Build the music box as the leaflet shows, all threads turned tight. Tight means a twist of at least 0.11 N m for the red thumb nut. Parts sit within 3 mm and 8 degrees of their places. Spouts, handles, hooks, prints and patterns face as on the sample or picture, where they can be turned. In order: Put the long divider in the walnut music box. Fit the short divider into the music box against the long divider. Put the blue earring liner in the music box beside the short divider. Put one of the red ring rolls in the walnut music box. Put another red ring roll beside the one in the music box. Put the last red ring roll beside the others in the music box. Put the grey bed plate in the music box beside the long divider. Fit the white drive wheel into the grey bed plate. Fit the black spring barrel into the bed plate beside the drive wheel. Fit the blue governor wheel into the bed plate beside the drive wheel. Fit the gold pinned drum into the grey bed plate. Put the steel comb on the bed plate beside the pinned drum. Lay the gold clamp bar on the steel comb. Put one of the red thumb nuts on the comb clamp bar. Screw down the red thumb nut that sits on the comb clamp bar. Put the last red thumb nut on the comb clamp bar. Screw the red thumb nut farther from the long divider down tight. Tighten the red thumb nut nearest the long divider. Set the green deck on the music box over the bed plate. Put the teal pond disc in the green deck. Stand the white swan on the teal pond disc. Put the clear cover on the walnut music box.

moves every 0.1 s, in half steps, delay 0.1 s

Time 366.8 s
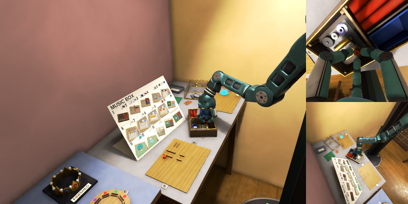C529 R557674496500600501588500548020t500482652i516509652m484509652e604609448

R500498500497384499500
R500498500497384499500t500499500
R498498501498382501500
R498500501498384501500
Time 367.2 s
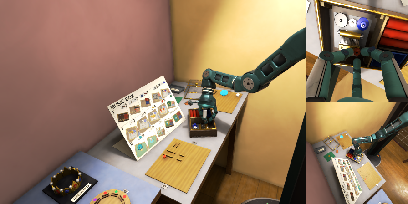C529 R557674496501600500523500597021t500481652i516509652m484509653e593598461

R497500499498384501500
R499498498498384501500
R499498498498382501500
R499500498500382500500
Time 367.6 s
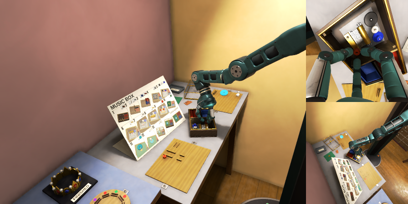C529 R557674496500600499442501582021t500481652i516509652m484509653e583589463

R499500498500384500500
R499502498500384500500
R499500498501384502500
R501500497501384502500
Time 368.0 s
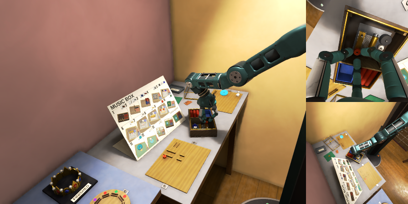C529 R556674496500600499401501511021t500481652i516509652m484509653e584598452

R501500497503384501500
R501500497503384501500
R501502497503384501500
R501502497503384501500
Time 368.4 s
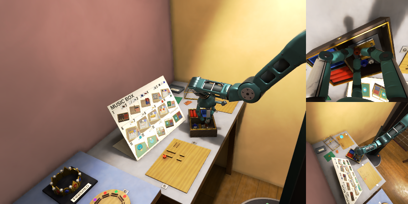C529 R556674496500600500426499433021t500481652i516509652m484509653e594610439

R501500497503384501500
R504500499503386501500
R503500501504398500500
R501500502504416500500
